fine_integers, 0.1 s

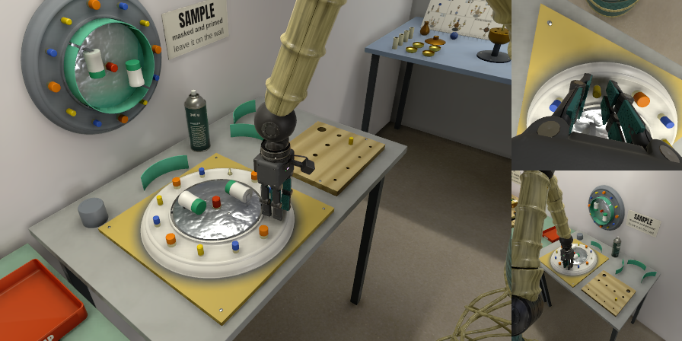R 614 -235 51, -1 0 -100, 43 90 0, 28. Base. Camera 577 494 691, 9 -80 -59, -100 -9 -3
61444,-23467,5055,-6953,-30506,1,2759,0,0,0

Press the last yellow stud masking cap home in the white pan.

61463,-23491,6126,-6953,-30507,3,2758,5,1,2
